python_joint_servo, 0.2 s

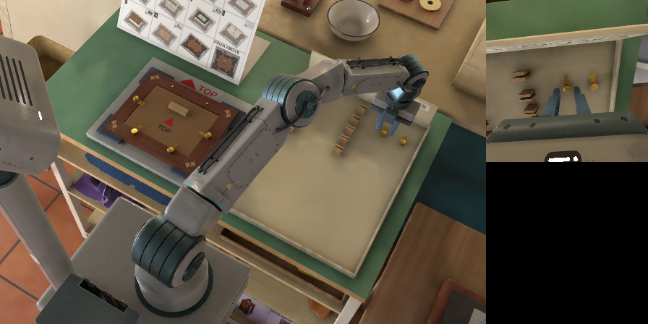R joints 6 71 -37 49 37 68 -34, 715 -238 41, 1 0 -100, -2 -100 0, 25. Torso joints 581. Base. Camera -280 -302 1319, 47 23 -85, 49 -87 4
arm.servo_j([0.107, 1.243, -0.639, 0.861, 0.651, 1.187, -0.595])
arm.gripper.move(0.025)
torso.move(0.581)
base.move(0.000, 0.000, 0.000)

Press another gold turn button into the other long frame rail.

arm.servo_j([0.098, 1.272, -0.662, 0.870, 0.699, 1.162, -0.626])
